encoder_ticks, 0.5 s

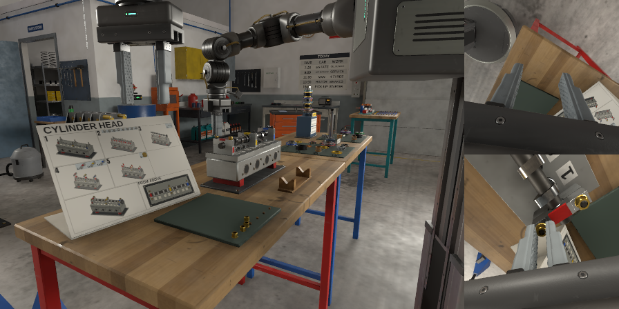R joints 93 40 -110 89 -72 2 87, 551 -340 194, 0 0 -100, -79 62 0, 12. L joints 118 41 -116 124 -73 14 -97, 446 280 335, 0 1 -100, 100 5 0, 48. Torso joints 932. Base. Camera 196 679 343, 28 -94 -21, -96 -28 0
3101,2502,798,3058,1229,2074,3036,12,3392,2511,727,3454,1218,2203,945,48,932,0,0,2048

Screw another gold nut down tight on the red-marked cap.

3098,2501,796,3054,1236,2072,3713,0,3396,2508,716,3451,1227,2202,943,48,933,0,0,2048
